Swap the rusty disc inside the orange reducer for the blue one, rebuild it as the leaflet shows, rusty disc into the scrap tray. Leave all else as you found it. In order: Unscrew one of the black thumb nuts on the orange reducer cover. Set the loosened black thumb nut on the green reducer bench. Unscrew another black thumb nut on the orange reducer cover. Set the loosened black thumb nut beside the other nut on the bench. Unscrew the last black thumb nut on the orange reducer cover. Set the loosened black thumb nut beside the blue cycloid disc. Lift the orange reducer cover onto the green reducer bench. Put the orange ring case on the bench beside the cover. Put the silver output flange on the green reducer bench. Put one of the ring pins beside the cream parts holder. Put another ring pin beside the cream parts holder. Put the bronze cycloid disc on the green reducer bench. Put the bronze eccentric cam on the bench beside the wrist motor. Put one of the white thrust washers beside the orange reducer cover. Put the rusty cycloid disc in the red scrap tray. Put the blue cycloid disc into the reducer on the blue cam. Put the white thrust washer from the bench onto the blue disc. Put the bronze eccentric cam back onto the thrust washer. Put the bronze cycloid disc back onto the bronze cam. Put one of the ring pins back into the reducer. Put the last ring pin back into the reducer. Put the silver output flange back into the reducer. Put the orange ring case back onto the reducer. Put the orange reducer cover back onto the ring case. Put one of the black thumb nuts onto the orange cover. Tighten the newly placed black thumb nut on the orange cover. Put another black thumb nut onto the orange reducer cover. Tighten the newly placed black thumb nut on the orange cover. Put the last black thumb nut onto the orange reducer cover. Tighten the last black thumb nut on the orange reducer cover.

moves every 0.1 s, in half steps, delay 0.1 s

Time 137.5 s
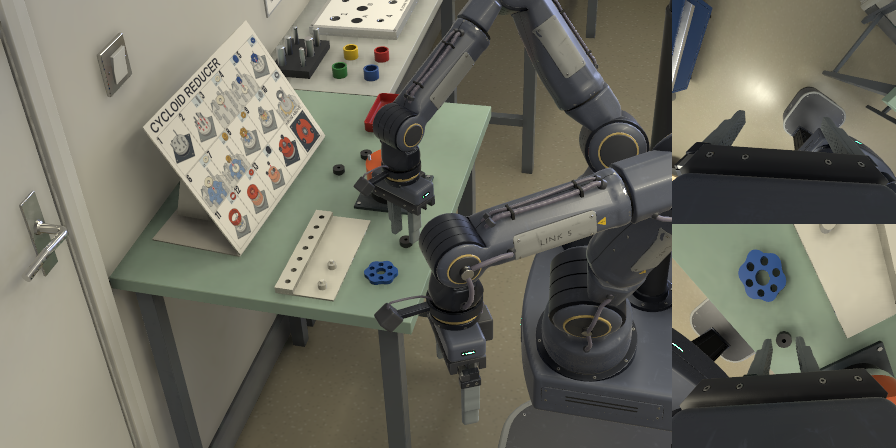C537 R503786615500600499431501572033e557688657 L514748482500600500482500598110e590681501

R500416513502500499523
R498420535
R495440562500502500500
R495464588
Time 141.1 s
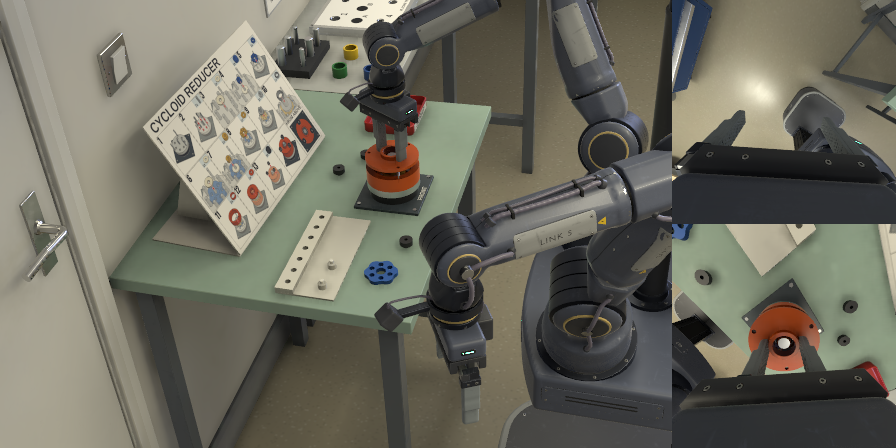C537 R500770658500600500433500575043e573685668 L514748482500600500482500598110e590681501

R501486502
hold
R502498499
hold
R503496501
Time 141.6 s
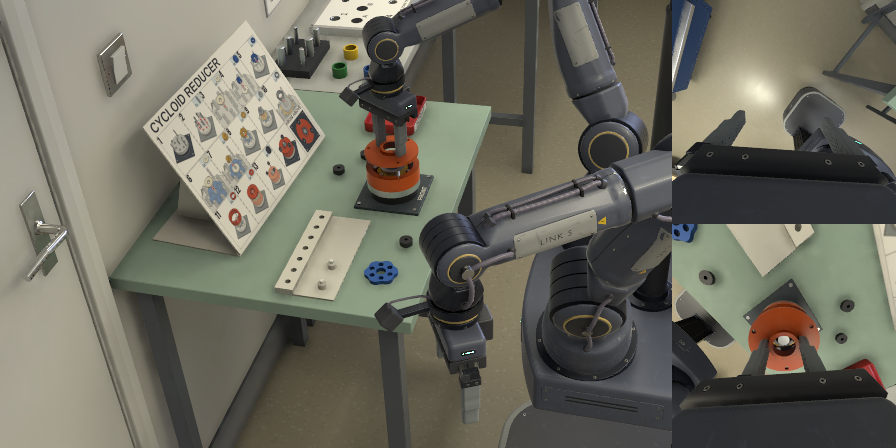C537 R500769658500600500433500575043e573685667 L514748482500600500482500598110e590681501

R507486512
R513476529
R522480558
R531492582
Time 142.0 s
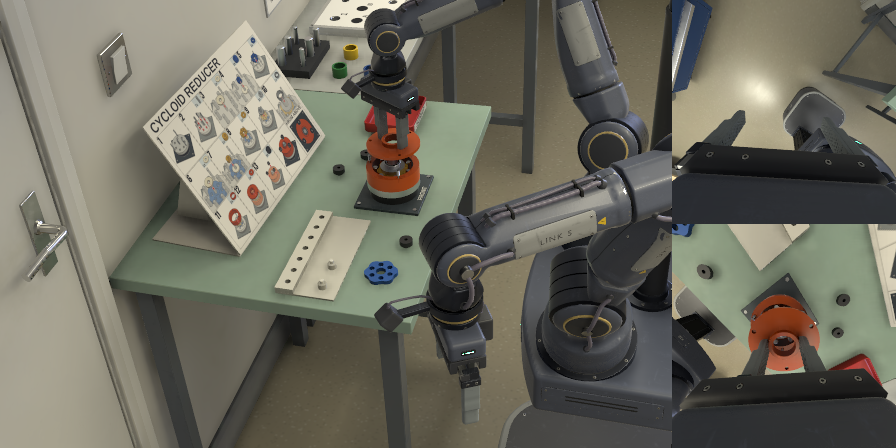C537 R502766664500600500433500574043e577684668 L514748482500600500482500598110e590681501

R536502595499502503500
R535512592
R527540573e509512524
R519568551502500499500
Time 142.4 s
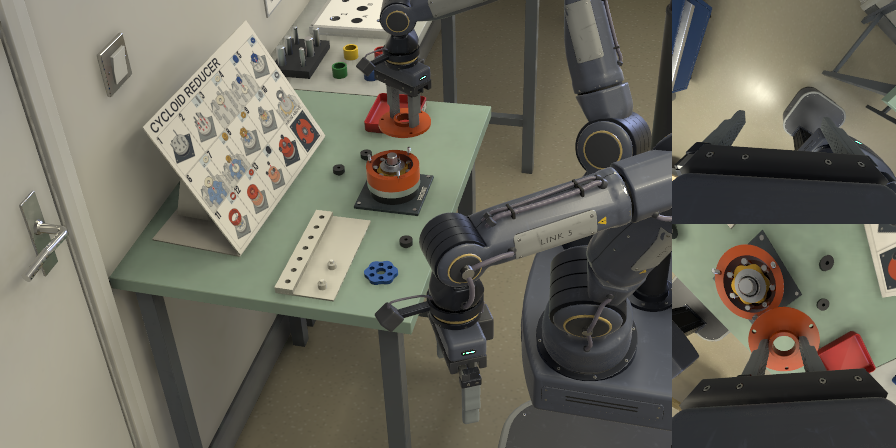C537 R509772684499600500434500575043e582685672 L514748482500600500482500598110e590681501

R511582528
R505580509
R503574503
R502556499
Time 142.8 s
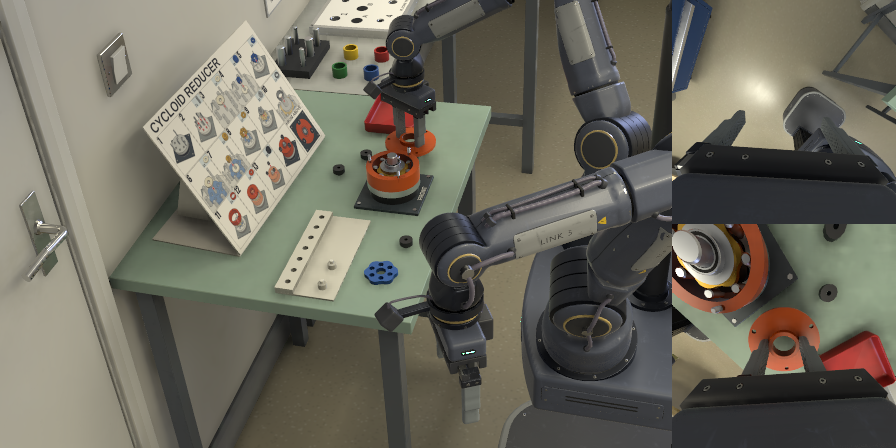C537 R510789687500600500434500575043e577690677 L514748482500600500482500598110e590681501

R502536499
R502520499
R502508499
hold
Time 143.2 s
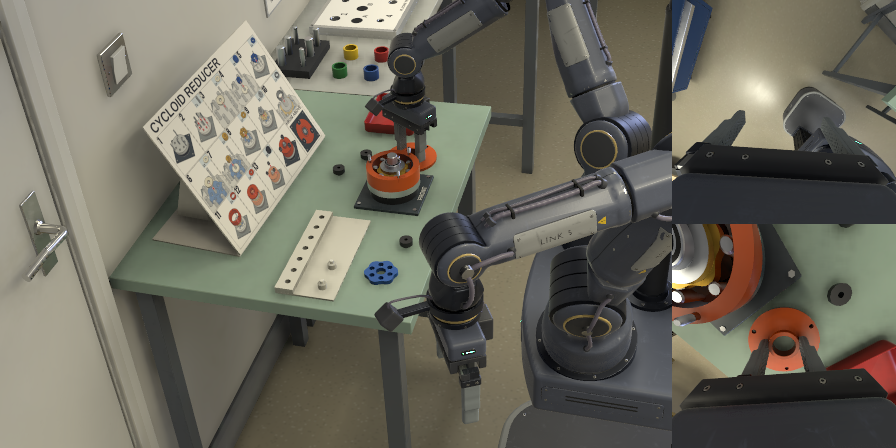C537 R510793687500600500434500575043e575691678 L514748482500600500482500598110e590681501

hold
R502500499500500500513
hold
hold
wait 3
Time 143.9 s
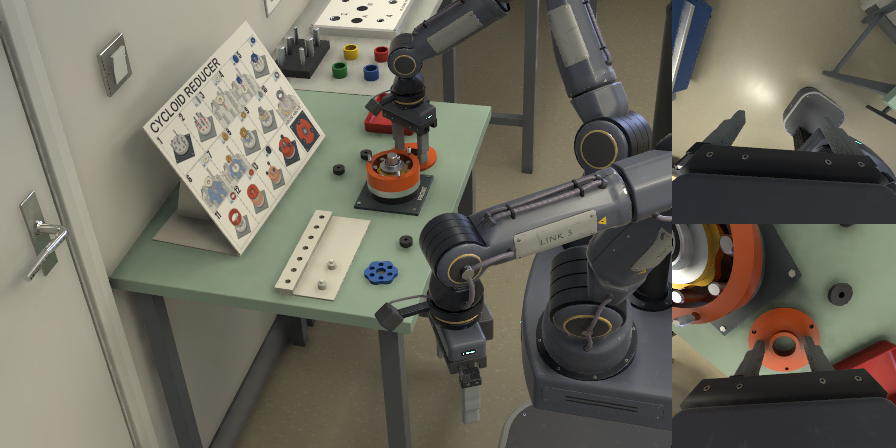C537 R510793687500600500434500575056e575691678 L514748482500600500482500598110e590681501

R500490500
R500472500
R502448499
R502428499
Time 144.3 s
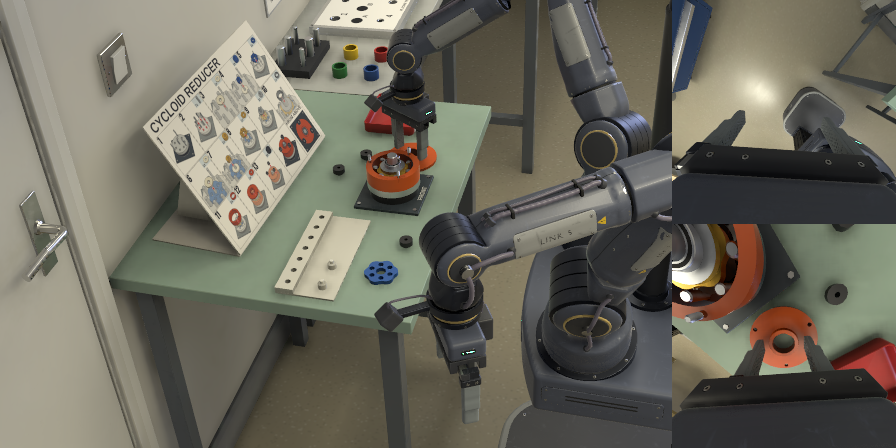C537 R510787687500600500434500575056e577690676 L514748482500600500482500598110e590681501

R500420494500500500540
R496420484500500500540
R490432463500500500540
R480450437500500500540
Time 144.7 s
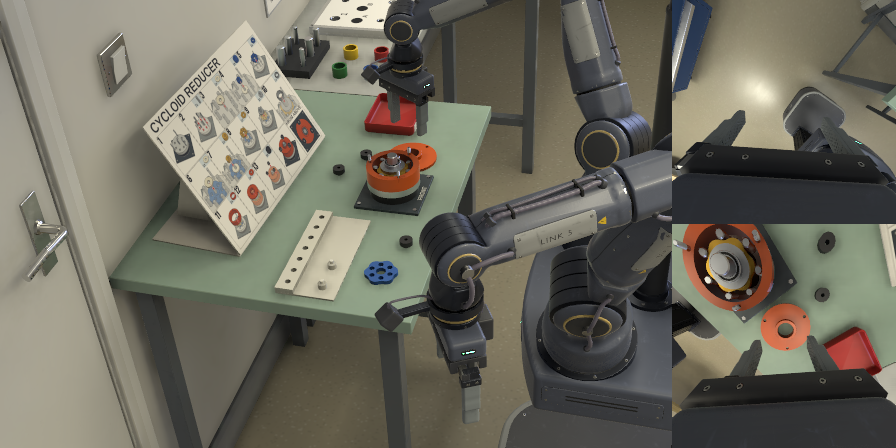C537 R509771683499600500434499575079e582685672 L514748482500600500482500598110e590681501

R473470418500500500531
R469488407
R472506414
R476518424
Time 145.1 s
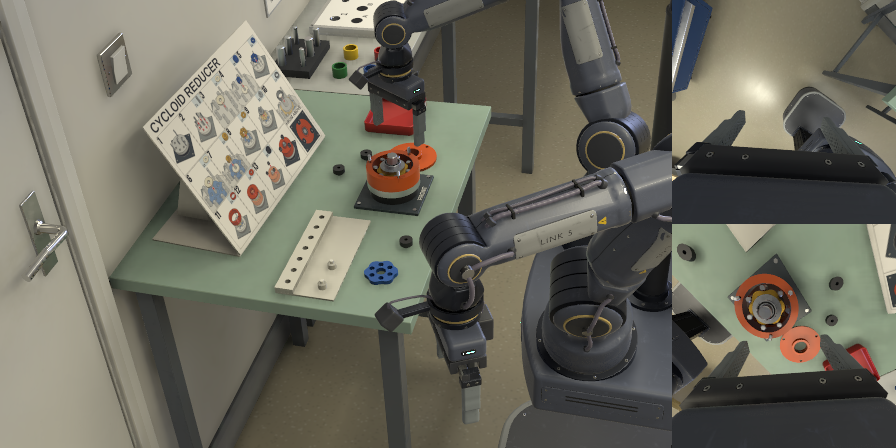C537 R503768665500600501434499575110e577685669 L514748482500600500482500598110e590681501

R483528449
R493530475
R500524494
R502510499
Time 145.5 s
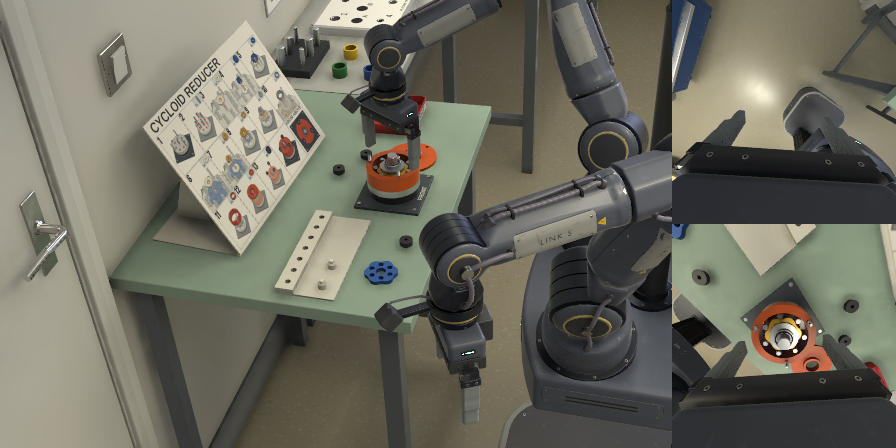C537 R500774658500600500434499575110e572686668 L514748482500600500482500598110e590681501

hold
hold
R502514499
R502530499
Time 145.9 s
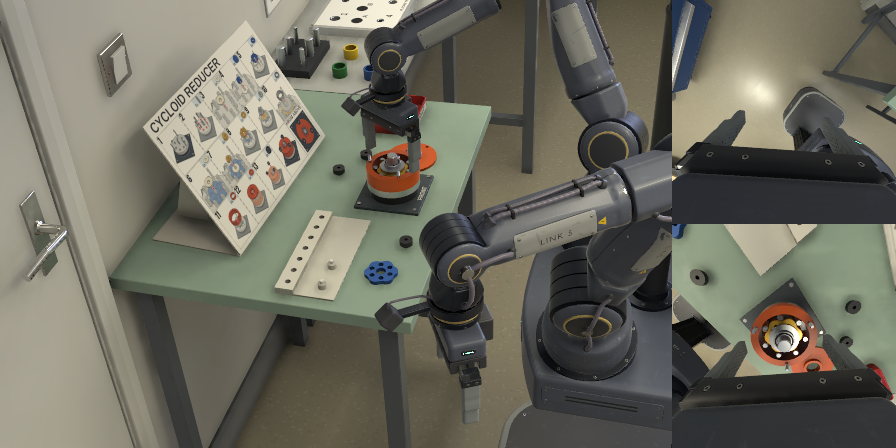C537 R500776657500600500434499575110e572686668 L514748482500600500482500598110e590681501

R501534502498498501500
R503530501
R503518501500500500500
hold
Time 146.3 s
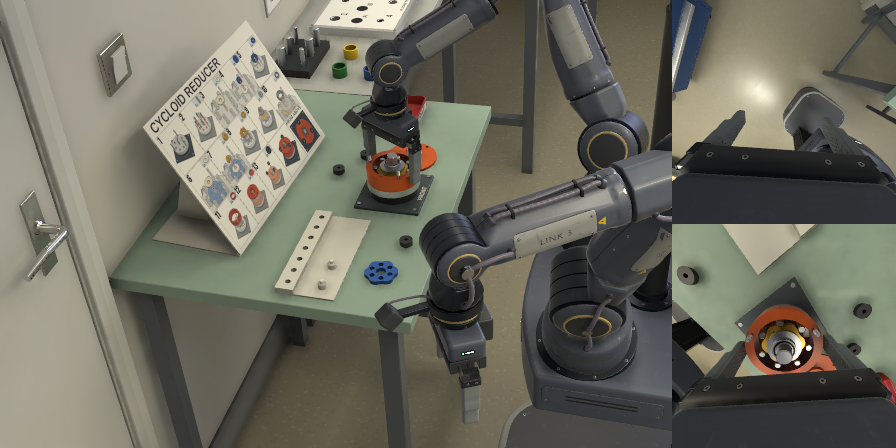C537 R500782658500600500434500575110e569688669 L514748482500600500482500598110e590681501

hold
R502498499500500500475
hold
hold
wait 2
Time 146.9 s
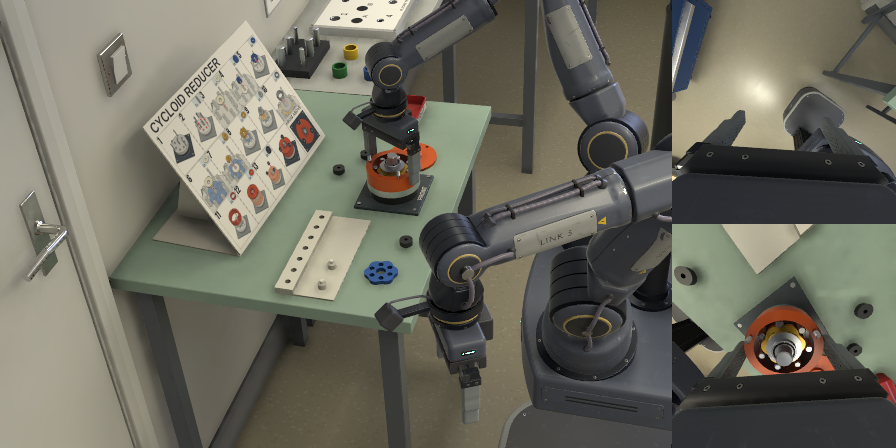C537 R500782658500600500434500575103e569688669 L514748482500600500482500598110e590681501

hold
R502496499
R502486499
R503474501
R503454501
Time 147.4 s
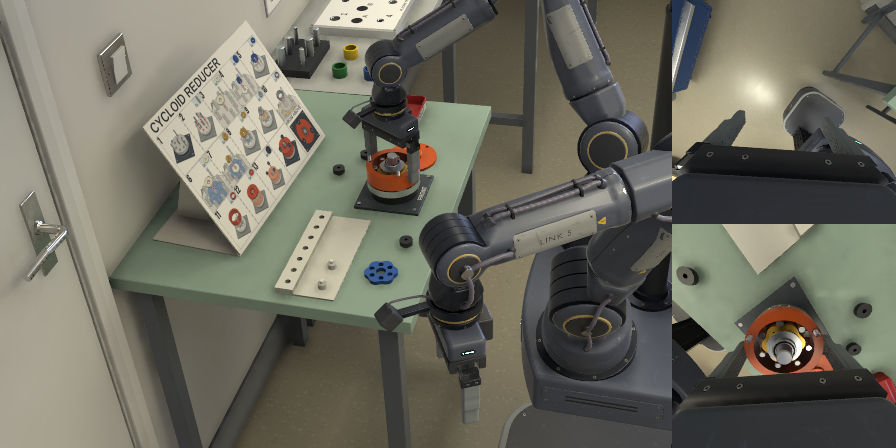C537 R500779658500600500434500575103e570687669 L514748482500600500482500598110e590681501

R502440499
R502442499
R502456499
R503476501
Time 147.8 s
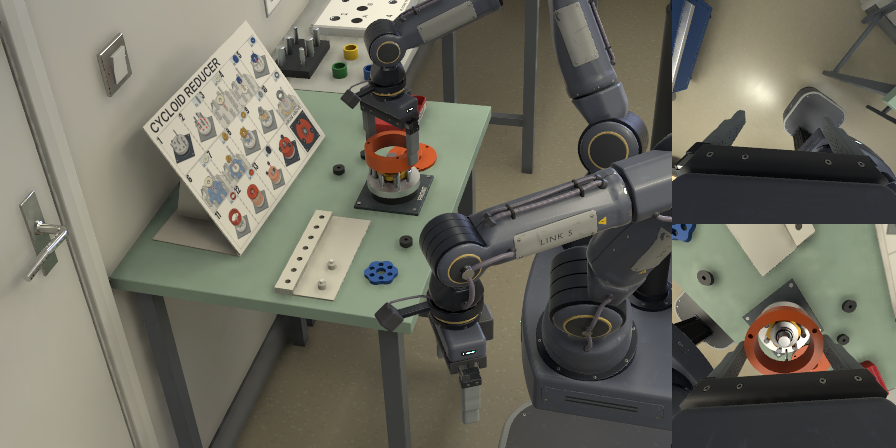C537 R500768658500600500434500575103e574685667 L514748482500600500482500598110e590681501

hold
hold
R502498499
R503494501
R506484511
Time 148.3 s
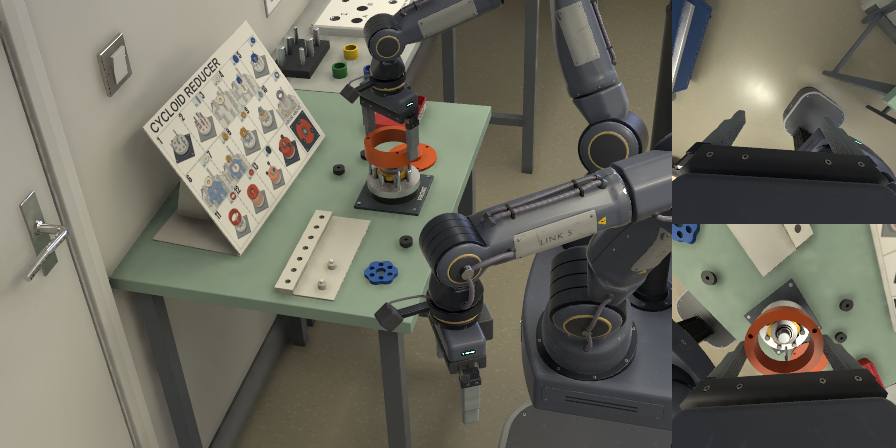C537 R500767658500600500434500575103e574685667 L514748482500600500482500598110e590681501

R510476526
R520480554
R530490580
R535500594
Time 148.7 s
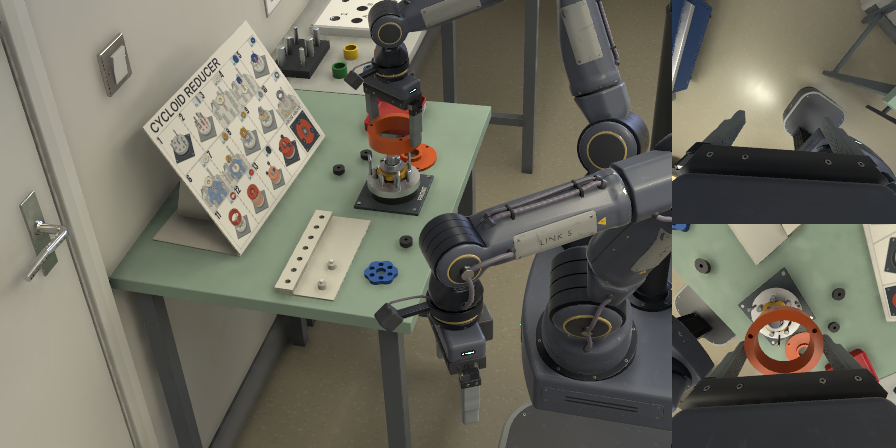C537 R504764669500600500433500575103e579684669 L514748482500600500482500598110e590681501

R535510594
R527534573e510510522
R520560552
R513576529
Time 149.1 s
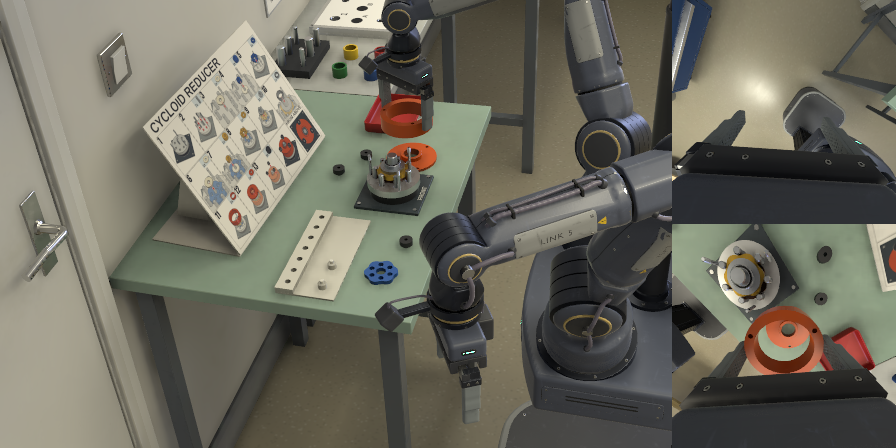C537 R510774686500600500434500575103e582686673 L514748482500600500482500598110e590681501

R507580512
R503570503
R502554499
R501534497
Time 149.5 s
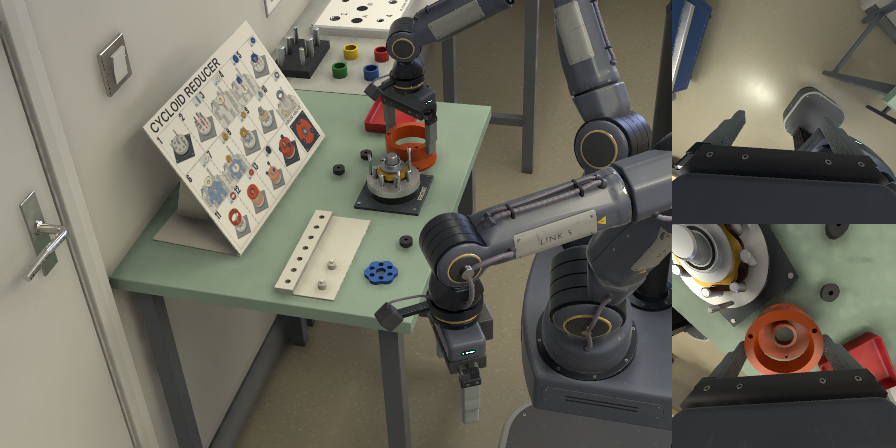C537 R510789687500600500434500575103e577689677 L514748482500600500482500598110e590681501

R502518499
R502504499
R502500499
hold
hold
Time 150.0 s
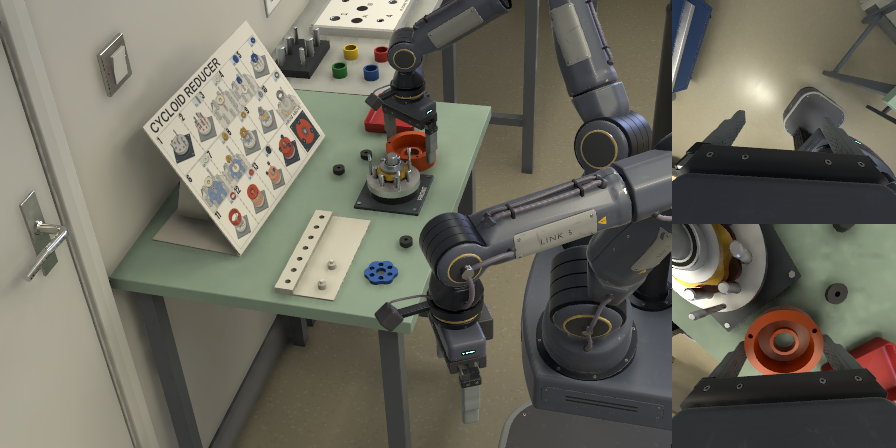C537 R510790687500600500434500575103e576690677 L514748482500600500482500598110e590681501

R502500499500500500510
hold
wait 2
R500488500
R500468500
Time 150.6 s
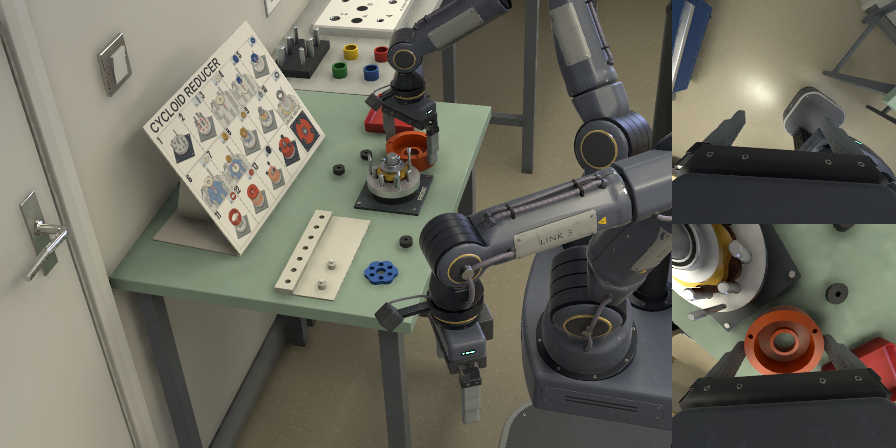C537 R510790687500600500434500575110e577690677 L514748482500600500482500598110e590681501

R502444499
R502426499
R497420486500500500460
R488426462500500500460
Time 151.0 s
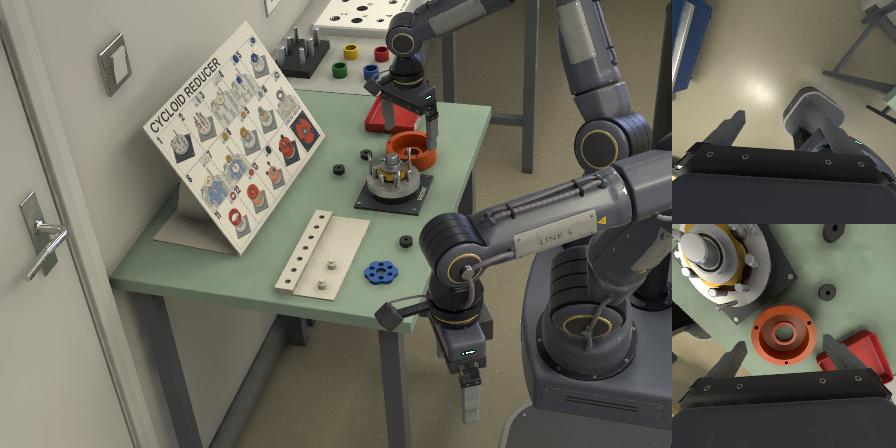C537 R510777687500600500434500575110e581686673 L514748482500600500482500598110e590681501

R480444437500500500460
R473466416499500498460
R470488409499500498460
R470496409500500500460
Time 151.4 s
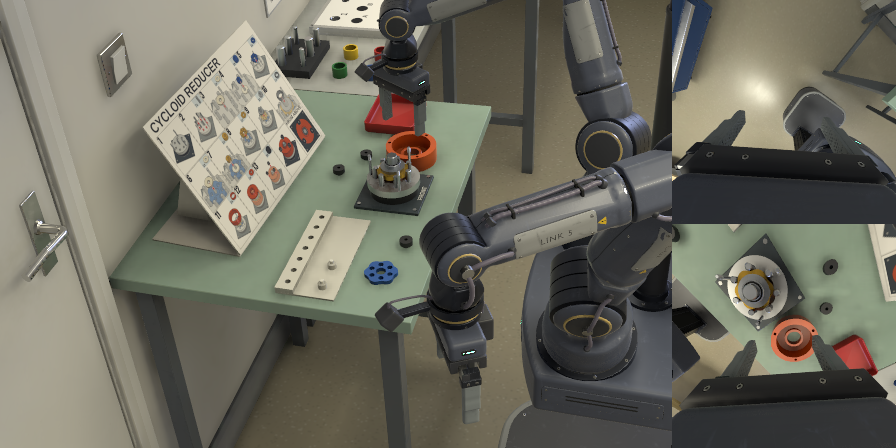C537 R505767672500600500434500575070e578685669 L514748482500600500482500598110e590681501

R477502427
R484506451
R493508475
hold
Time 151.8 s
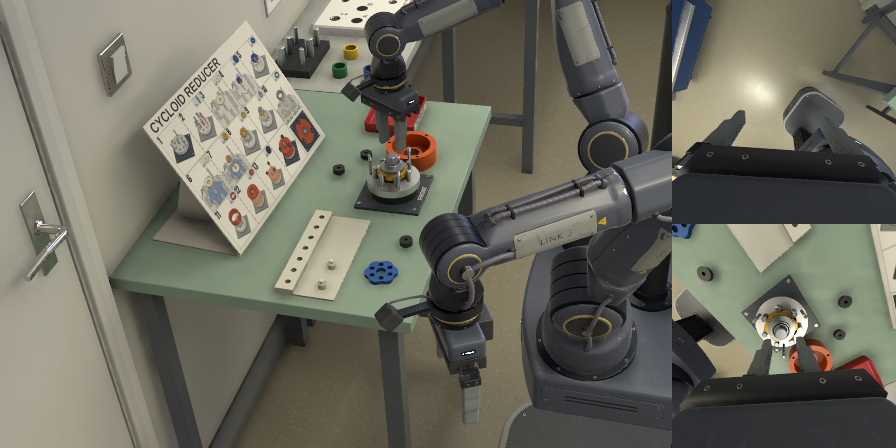C537 R500768658500600500434500575033e574685668 L514748482500600500482500598110e590681501

R502500499
hold
hold
R502512499
R502526499
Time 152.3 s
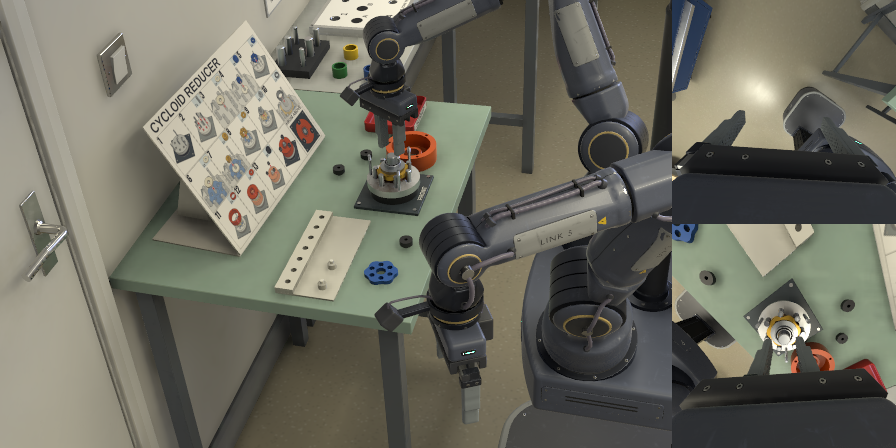C537 R500770658500600500434500575033e573685668 L514748482500600500482500598110e590681501

R500530500
R500526500
R502514499
hold
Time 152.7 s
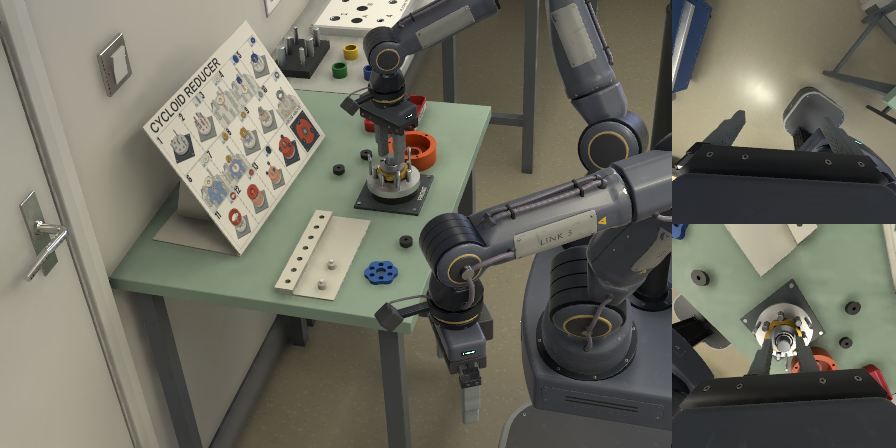C537 R500775657500600500434500575033e571686668 L514748482500600500482500598110e590681501

hold
R502498499498500501467
hold
hold
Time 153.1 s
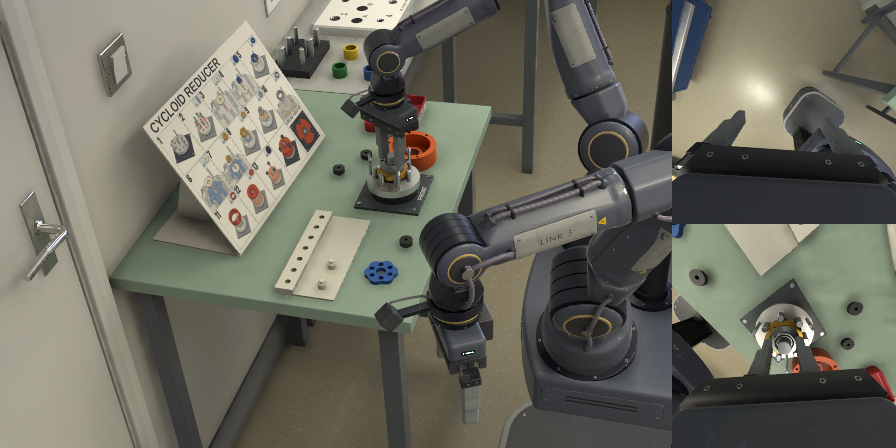C537 R500775657500600499434501575033e571686669 L514748482500600500482500598110e590681501

hold
hold
R503500501
R503498501
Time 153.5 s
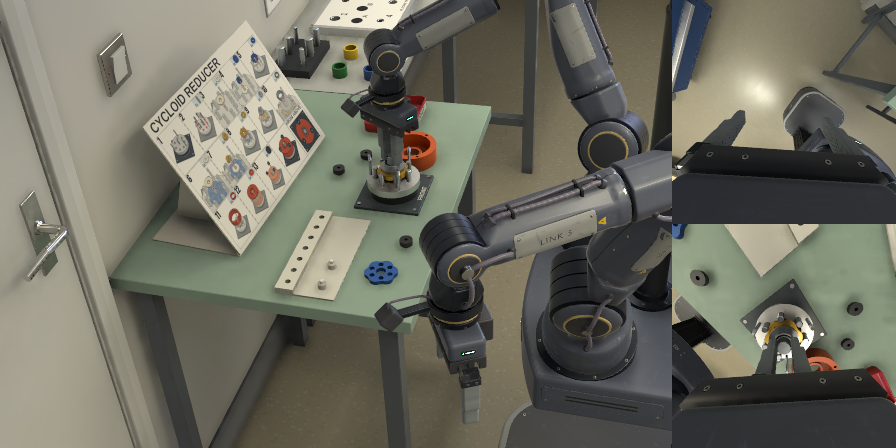C537 R500775657500600499434501575019e572686669 L514748482500600500482500598110e590681501

R503490501
R503476501
R502458499
R502448499
R502450499
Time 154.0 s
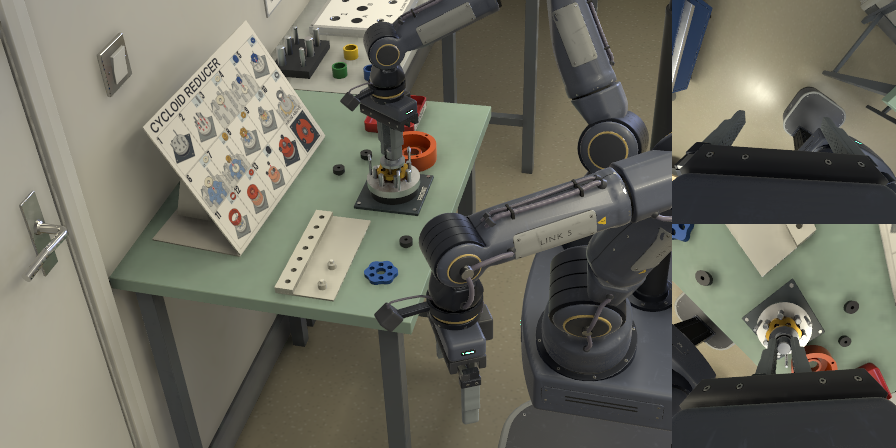C537 R500769658500600499434501575019e574685667 L514748482500600500482500598110e590681501

R502460499
R502478499
hold
hold
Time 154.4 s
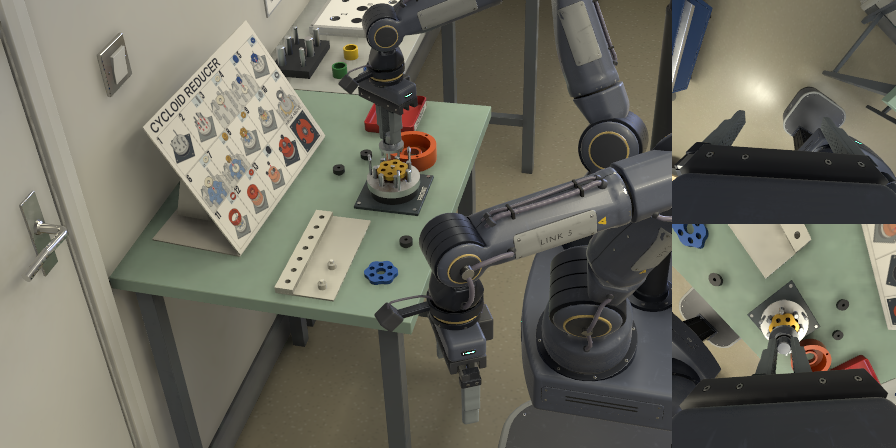C537 R500763657500600499434501575019e575684667 L514748482500600500482500598110e590681501

R503498501
R502496499
R501484491
R499474475
R497480446
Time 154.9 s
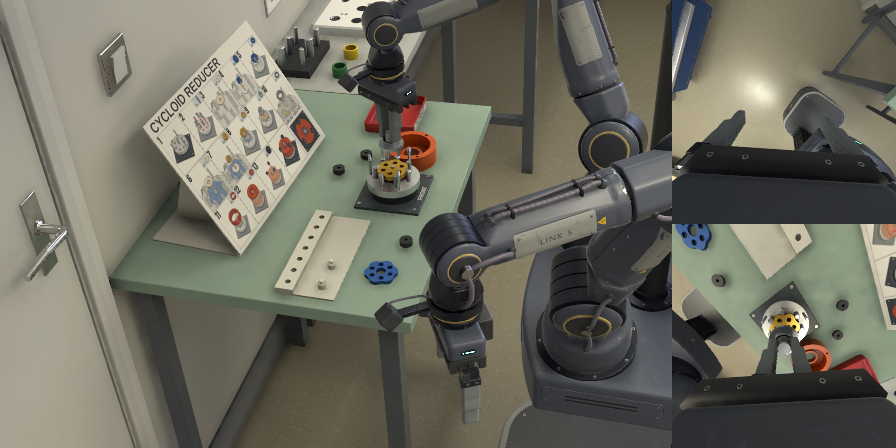C537 R500760655500600499434501575019e575684666 L514748482500600500482500598110e590681501

R494492417502500499500e481500488
R496506405
R496520410
R496546433
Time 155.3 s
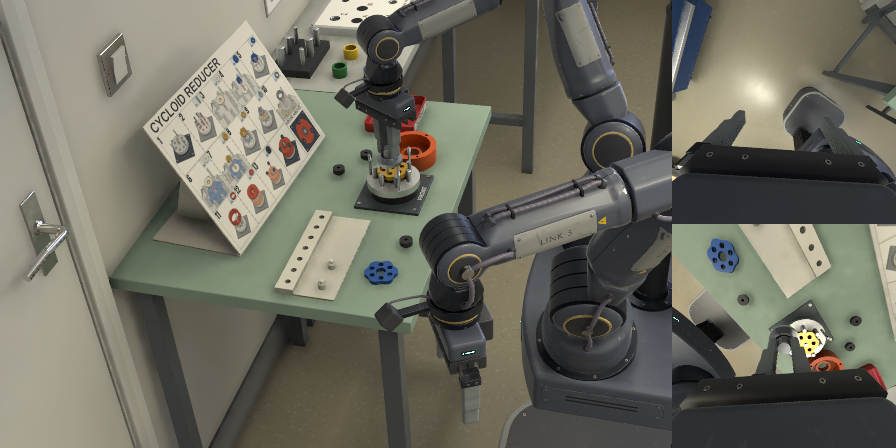C537 R498761637500600500434500575019e570684663 L514748482500600500482500598110e590681501

R498570456
R501578480
R502578493
R503568501
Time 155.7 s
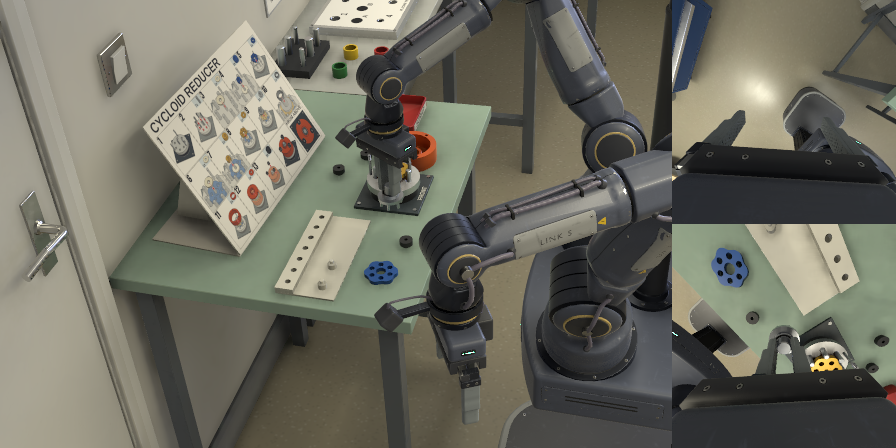C537 R498778631501600500434500575019e562687662 L514748482500600500482500598110e590681501

R503554501
R503532501501500502500
R503518501
hold
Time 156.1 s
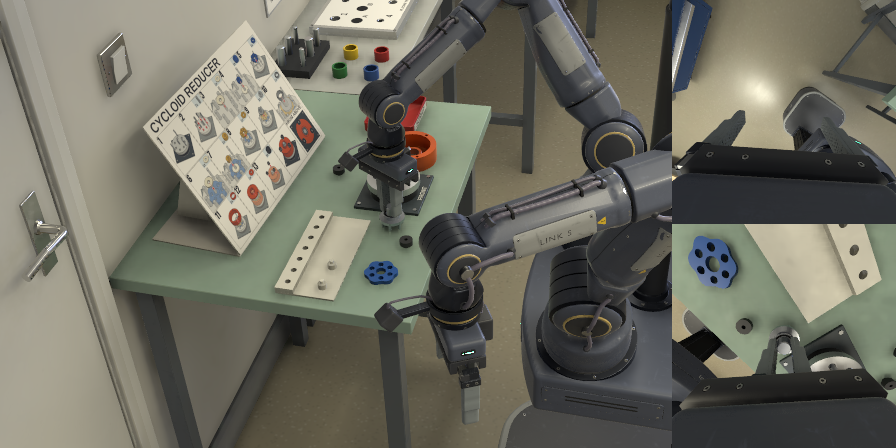C537 R498786631500600500434500575019e558689662 L514748482500600500482500598110e590681501

R502500499
hold
hold
R503500501500500500514
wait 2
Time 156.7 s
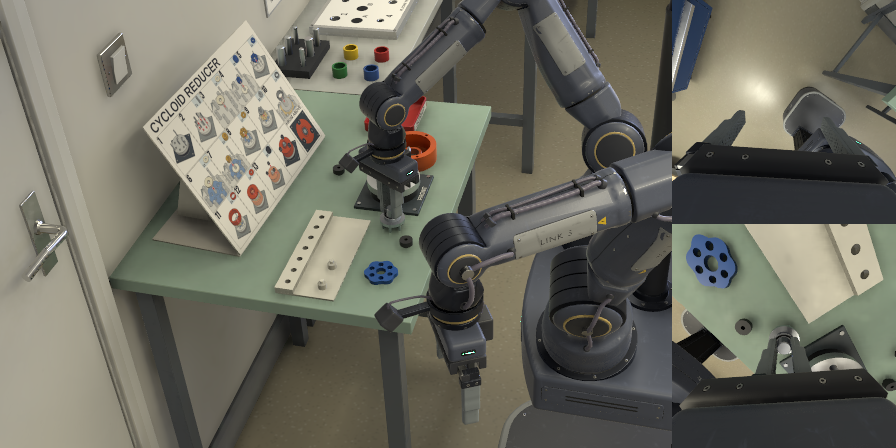C537 R498787631500600500434500575029e558689662 L514748482500600500482500598110e590681501

hold
R500490500
R500472500
R503452501500500500486
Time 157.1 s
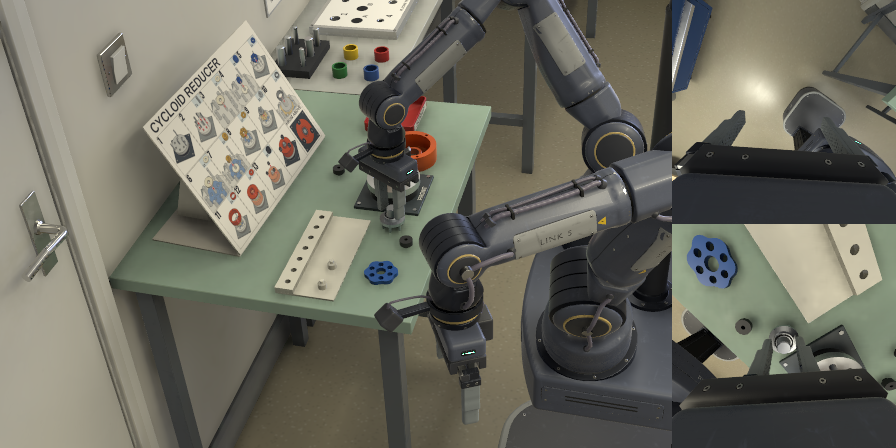C537 R497783631500600500434500575033e559689662 L514748482500600500482500598110e590681501

R502434506
R500428522
R499436548
R499458571
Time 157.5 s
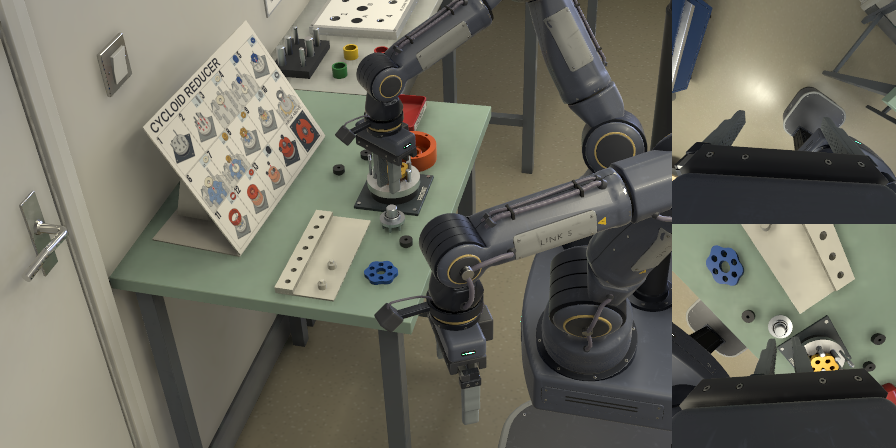C537 R497769638500600500434500575019e566686663 L514748482500600500482500598110e590681501

R497476589
R495490596
R494496598
R496510585
